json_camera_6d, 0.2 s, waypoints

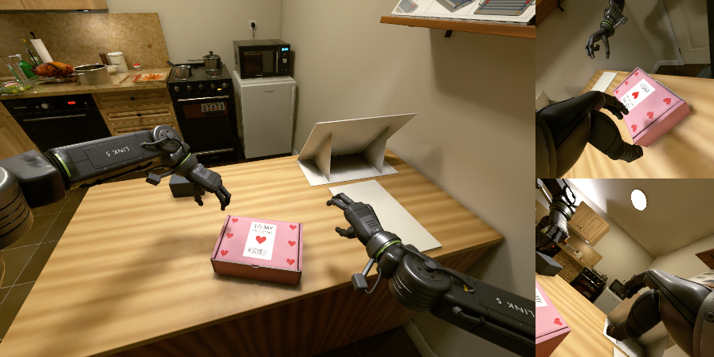R 163 90 517, -27 8 96, -23 -97 2, 53, tips 13 6 104, 20 72 105, 5 72 105, -8 34 55, -18 33 50. L -154 70 595, 0 77 63, -99 -9 12, 53, tips 12 -7 104, 20 -72 105, 5 -72 105, -8 -33 56, -18 -33 50. Base. Head -4 39. Camera 1437, 0 -78 -63
{"right": {"position": [0.163, 0.090, 0.517], "rotation": [-0.937, 0.212, -0.279, -0.227, -0.974, 0.021], "gripper": 0.053, "thumb": [0.013, 0.006, 0.104], "index": [0.020, 0.072, 0.105], "middle": [0.005, 0.072, 0.105], "ring": [-0.008, 0.034, 0.055], "little": [-0.018, 0.033, 0.050]}, "left": {"position": [-0.154, 0.070, 0.595], "rotation": [-0.151, 0.628, -0.764, -0.988, -0.093, 0.119], "gripper": 0.053, "thumb": [0.012, -0.007, 0.104], "index": [0.020, -0.072, 0.105], "middle": [0.005, -0.072, 0.105], "ring": [-0.008, -0.033, 0.056], "little": [-0.018, -0.033, 0.050]}, "base": [0.000, 0.000, 0.000], "head": [-0.067, 0.680]}

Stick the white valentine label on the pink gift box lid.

{"right": {"position": [0.176, 0.090, 0.515], "rotation": [-0.941, 0.206, -0.267, -0.220, -0.975, 0.023], "gripper": 0.053, "thumb": [0.013, 0.006, 0.104], "index": [0.020, 0.072, 0.105], "middle": [0.005, 0.072, 0.105], "ring": [-0.008, 0.034, 0.055], "little": [-0.018, 0.033, 0.050]}, "left": {"position": [-0.211, 0.056, 0.582], "rotation": [-0.150, 0.622, -0.769, -0.989, -0.096, 0.114], "gripper": 0.054, "thumb": [0.012, -0.007, 0.105], "index": [0.020, -0.072, 0.105], "middle": [0.005, -0.073, 0.105], "ring": [-0.008, -0.034, 0.056], "little": [-0.017, -0.033, 0.050]}, "base": [0.000, 0.000, 0.000], "head": [-0.067, 0.681]}
